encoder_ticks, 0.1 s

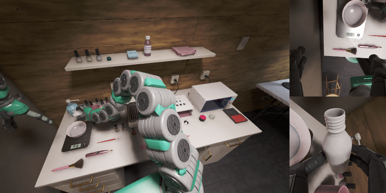R joints -35 14 19 30 -26 -15 4, 677 207 879, 68 64 -36, 54 -10 84, 38, tips 0 -27 145, 12 26 146, -12 29 146. L joints 10 3 5 23 -11 26 71, 491 342 1062, 0 0 -100, -16 -99 0, 126, tips 0 75 145, 12 -74 147, -12 -74 147. Camera 27 -32 1498, 69 -28 -67, -38 -92 0
1648,2205,2263,2394,1752,1873,2097,38,0,-27,145,12,26,146,-12,29,146,2167,2083,2106,2313,1928,2342,2853,126,0,75,145,12,-74,147,-12,-74,147

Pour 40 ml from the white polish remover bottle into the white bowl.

1662,2213,2212,2404,1808,1830,2038,23,0,-13,141,12,18,144,-12,18,144,2167,2083,2106,2313,1928,2342,2852,126,0,75,145,12,-74,147,-12,-74,147
